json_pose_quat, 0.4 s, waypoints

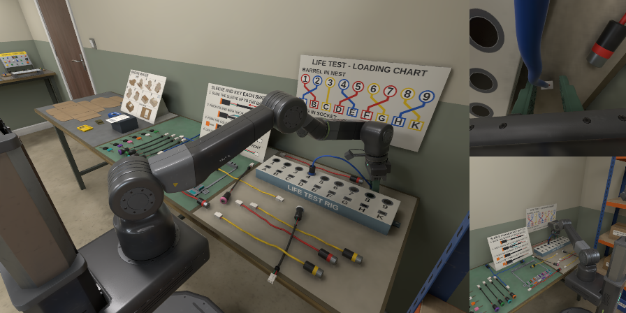R 739 -412 26, 5 -18 -98, 90 43 -4, 32. Base. Camera -141 -498 605, 65 57 -51, 65 -76 -2
{"arm": {"position": [0.739, -0.412, 0.026], "rotation": [0.067, 0.532, 0.841, -0.064], "gripper": 0.032}, "base": [0.000, 0.000, 0.000]}

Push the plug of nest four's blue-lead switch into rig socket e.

{"arm": {"gripper": 0.000}}
